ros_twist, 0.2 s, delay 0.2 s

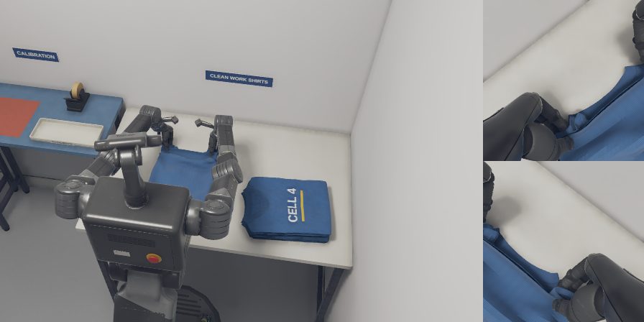R 624 -99 839, -39 13 -91, 91 17 -37, 3, tips 15 37 125, 22 54 126, 4 55 126, -12 49 121, -28 53 109. L 623 98 839, -39 -12 -91, -92 16 37, 1, tips 15 -38 125, 20 -54 126, 3 -53 126, -13 -50 121, -28 -52 109. Base. Camera -773 -375 2444, 65 6 -76, 14 -99 4

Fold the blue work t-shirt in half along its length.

right_twist: {linear: {x: 0.022, y: -0.001, z: 0.013}, angular: {x: -0.02, y: -0.03, z: -0.02}}
right_gripper: {position: 0.011}
right_thumb: {thumb_x: 0.000, thumb_y: -0.022, thumb_z: -0.002}
right_index: {index_x: -0.001, index_y: 0.024, index_z: -0.002}
right_middle: {middle_x: 0.000, middle_y: 0.022, middle_z: 0.002}
right_ring: {ring_x: 0.000, ring_y: 0.025, ring_z: -0.001}
right_little: {little_x: 0.002, little_y: 0.017, little_z: 0.000}
left_twist: {linear: {x: 0.021, y: 0.004, z: 0.011}, angular: {x: 0.02, y: 0.00, z: 0.02}}
left_gripper: {position: 0.010}
left_thumb: {thumb_x: 0.002, thumb_y: 0.025, thumb_z: -0.003}
left_index: {index_x: 0.001, index_y: -0.023, index_z: -0.007}
left_middle: {middle_x: 0.001, middle_y: -0.023, middle_z: -0.003}
left_ring: {ring_x: 0.000, ring_y: -0.019, ring_z: 0.000}
left_little: {little_x: 0.005, little_y: -0.012, little_z: -0.005}
cmd_vel: {linear: {x: 0.000, y: 0.000}, angular: {z: 0.00}}
